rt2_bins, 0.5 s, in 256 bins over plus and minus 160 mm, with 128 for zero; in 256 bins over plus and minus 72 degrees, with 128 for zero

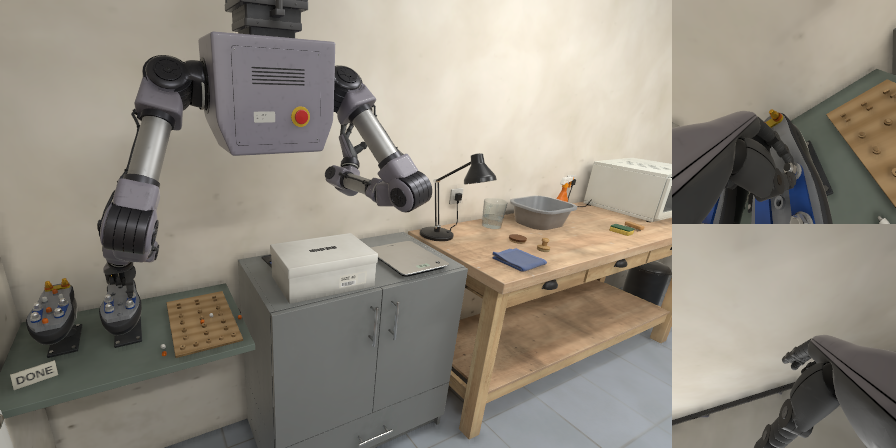R 236 -423 664, 2 -73 68, 82 40 41, 96, tips 15 -12 123, 26 105 124, 5 106 125, -16 106 122, -40 102 103. L 245 383 188, 0 0 -100, -99 -15 0, 2, tips 14 -34 124, 21 -58 125, 5 -43 71, -11 -40 63, -27 -38 57. Base. Camera -971 302 813, 83 -43 -34, -45 -89 3

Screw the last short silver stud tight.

0 128 128 128 128 128 128 0 128 128 128 128 128 128 128 128 128 128 128 128 128 128 128 129 127 128 127 128 63 255 128 128 128 128 129 128 128 128 124 128 127 124 128 128 127 128 128 128
